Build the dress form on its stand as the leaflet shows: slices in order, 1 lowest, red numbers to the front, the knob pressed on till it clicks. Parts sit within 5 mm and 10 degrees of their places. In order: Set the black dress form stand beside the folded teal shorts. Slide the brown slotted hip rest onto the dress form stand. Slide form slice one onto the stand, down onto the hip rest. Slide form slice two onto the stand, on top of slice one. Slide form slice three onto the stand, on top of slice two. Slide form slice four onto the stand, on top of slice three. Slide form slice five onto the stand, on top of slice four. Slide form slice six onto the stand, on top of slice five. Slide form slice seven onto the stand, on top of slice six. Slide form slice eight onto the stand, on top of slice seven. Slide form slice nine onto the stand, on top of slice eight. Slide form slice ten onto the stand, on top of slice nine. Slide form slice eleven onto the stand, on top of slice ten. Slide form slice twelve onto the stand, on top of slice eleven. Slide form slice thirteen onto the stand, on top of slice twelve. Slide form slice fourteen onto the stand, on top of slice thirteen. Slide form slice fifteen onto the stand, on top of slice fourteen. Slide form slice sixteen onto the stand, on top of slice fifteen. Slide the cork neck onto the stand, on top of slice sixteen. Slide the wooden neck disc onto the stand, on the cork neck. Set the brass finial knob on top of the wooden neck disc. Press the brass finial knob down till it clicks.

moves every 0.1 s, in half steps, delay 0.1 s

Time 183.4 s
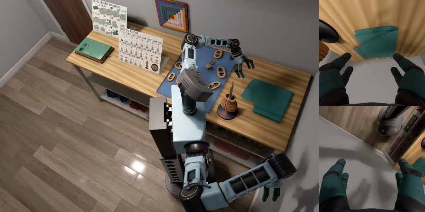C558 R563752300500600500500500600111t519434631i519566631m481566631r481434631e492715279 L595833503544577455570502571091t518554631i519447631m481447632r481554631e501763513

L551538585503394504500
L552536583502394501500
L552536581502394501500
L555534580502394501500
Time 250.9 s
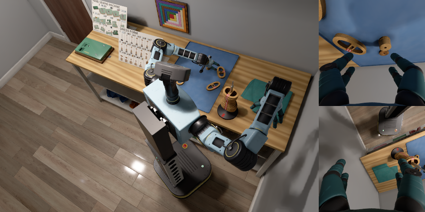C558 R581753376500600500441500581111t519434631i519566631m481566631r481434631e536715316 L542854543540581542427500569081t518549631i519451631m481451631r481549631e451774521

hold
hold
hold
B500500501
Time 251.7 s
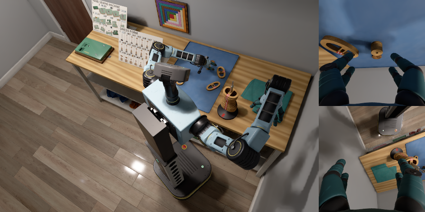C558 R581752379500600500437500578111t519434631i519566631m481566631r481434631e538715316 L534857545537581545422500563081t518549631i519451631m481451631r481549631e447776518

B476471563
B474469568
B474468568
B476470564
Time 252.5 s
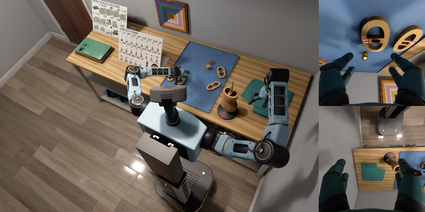C558 R583753389500600500414500552111t519434631i519566631m481566631r481434631e563715317 L481856529519581555406500533081t518549631i519451631m481451631r481549631e408776475

hold
hold
hold
hold
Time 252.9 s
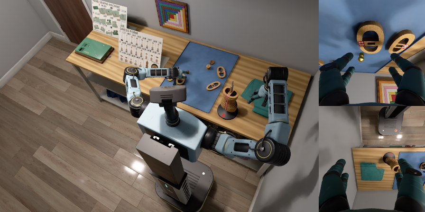C558 R582753391500600500414500551111t519434631i519566631m481566631r481434631e565715318 L479856530519581555405500532081t518549631i519451631m481451631r481549631e406776472

hold
hold
hold
hold
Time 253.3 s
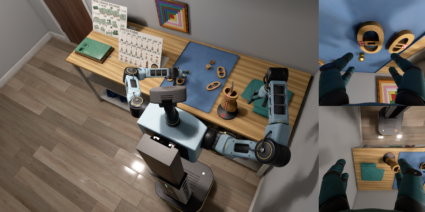C558 R582753390500600500414500551111t519434631i519566631m481566631r481434631e564715317 L479856529519581556405500532081t518549631i519451631m481451631r481549631e406776472

hold
hold
hold
L502514498500498500500t500498500i500503500m500503500r500497500
L506532500t500493500i500511500m500510500r500490500
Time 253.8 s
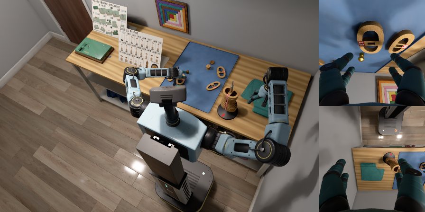C558 R582752390500600500414500551111t519434631i519566631m481566631r481434631e564715317 L479856529519581555405500532081t518549631i519451631m481451631r481549631e406776472

L508546500502498500500t500497500i500505500m500505500r500495500e518538495
L504550500t500501500i500498500m500499500r500501500e514546491
L500548498e509548490
L498540498e510538492
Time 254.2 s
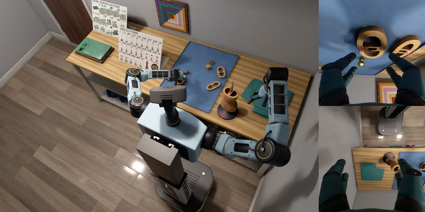C558 R582753390500600500414500551111t519434631i519566631m481566631r481434631e564715317 L480862529518581556405500531072t518545631i519457631m481456631r481544631e409781471

L498528496
hold
L500504498500500500500
hold
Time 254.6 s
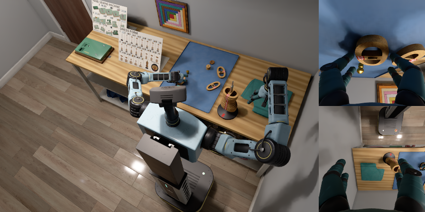C558 R582752390500600500414500551111t519434631i519566631m481566631r481434631e564715317 L480867529518581556405500531078t518547631i519453631m481453631r481547631e409786470

hold
hold
Lt500493500i500512500
hold
hold
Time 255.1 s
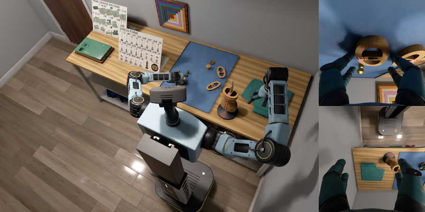C558 R582753390500600500414500551111t519434631i519566631m481566631r481434631e564715317 L480868529518581556405500531075t518546631i519454631m481453631r481547631e410786470

hold
Lt500496500i500506499
Lt500494500i500509499
Lt500493500i500511499
Lt500492500i500513499
Lt500491499i500514498
Lt501490499i500516498
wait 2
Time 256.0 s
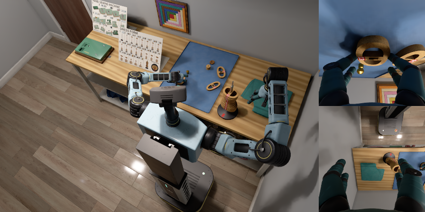C558 R582753390500600500414500551111t519434631i519566631m481566631r481434631e564715317 L480868529518581556405500531062t519541631i519463631m481453631r481547631e410786470

L498476498
L500450496
L507418490500508500500
L519398477500518500500
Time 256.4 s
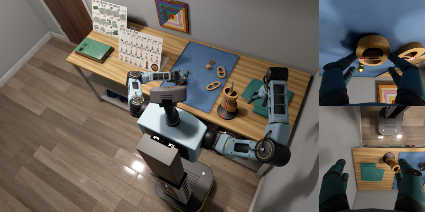C558 R582753390500600500414500551111t519434631i519566631m481566631r481434631e564715317 L480865529518581556405500531062t520541631i519463631m481453631r481547631e409784470

L536390460500532500500e470450503
L551390443500546500500
L563392433500556500500
L566392427500560500500
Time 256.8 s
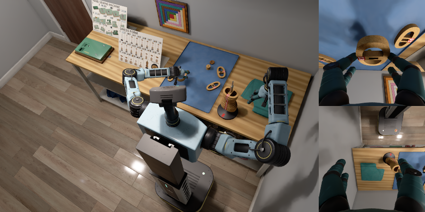C558 R582752390500600500414500551111t519434631i519566631m481566631r481434631e564715317 L485848524526581553410500544062t520541631i519463631m481453631r481547631e403777471

L570392424500562500500
L570394424500562500500
L570394424498564500500e510460507
L570394424498564498500e516456509
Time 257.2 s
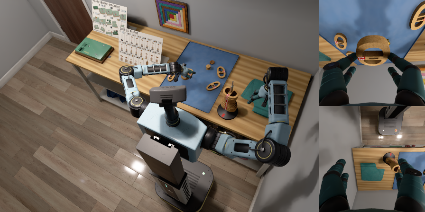C558 R582753390500600500414500551111t519434631i519566631m481566631r481434631e564715317 L497832513541581542429499570062t520541631i519463631m481453631r481547631e401771471

L572392424498564498500e520462509
Re500500500 L572392424500564498500e531464510
L572392424500564500500
L572394424500564500500
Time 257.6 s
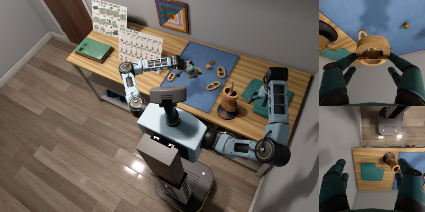C558 R582752390500600500414500551111t519434631i519566631m481566631r481434631e564715317 L508815501553581525457500590062t520541631i519463631m481453631r481547631e404765472

L572394424500562498500
L572392424500562498500
L570392424500562498500
L570392424500562498500
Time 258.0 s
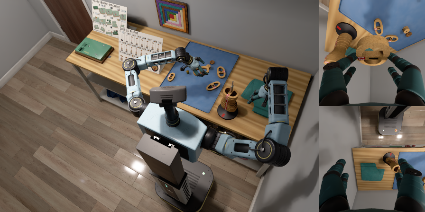C558 R582753390500600500414500551111t519434631i519566631m481566631r481434631e564715317 L520798489558581506490500600062t520541631i519463631m481453631r481547631e413760474

L570394424498562498500
L572396424498562500500
L576406420500562500500
L582420416500558498500
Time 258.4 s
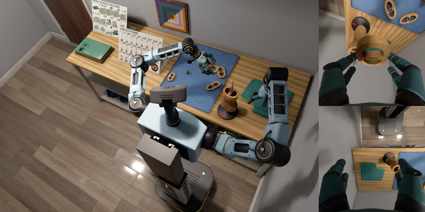C558 R582753390500600500414500551111t519434631i519566631m481566631r481434631e564715317 L532781477557581486524500597062t520541631i519463631m481453631r481547631e427755475

L586444410500554498500
L587464408500546498500
L585484408500540498500
L582498412500534498500
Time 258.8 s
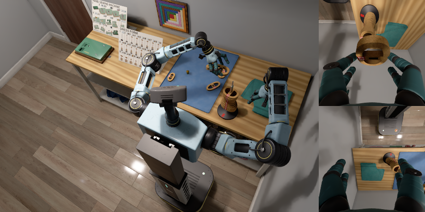C558 R582753390500600500414500551111t519434631i519566631m481566631r481434631e564715317 L546771463549581469553500585062t520541631i519463631m481453631r481547631e446750471

L566504427500526498500
L549506445500520498500
L528504467
hold
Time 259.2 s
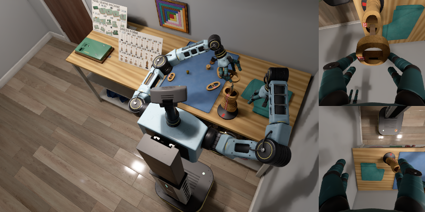C558 R582753390500600500414500551111t519434631i519566631m481566631r481434631e564715317 L558771450544581461566501575062t520541631i519463631m481453631r481547631e461750463

hold
hold
hold
hold
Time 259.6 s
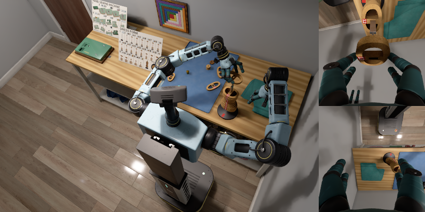C558 R582753390500600500414500551111t519434631i519566631m481566631r481434631e564715317 L560771448543581460568500573062t520541631i519463631m481453631r481547631e463750462

hold
hold
L494498500
hold
hold
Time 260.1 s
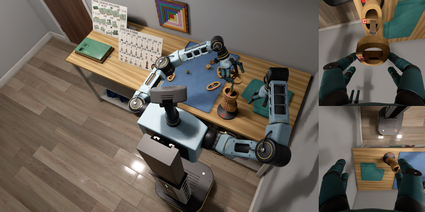C558 R582753390500600500414500551111t519434631i519566631m481566631r481434631e564715317 L560771448543581460568500573062t520541631i519463631m481453631r481547631e463750462

hold
hold
L496514498500502498500
L496530496500504496500
L496546496
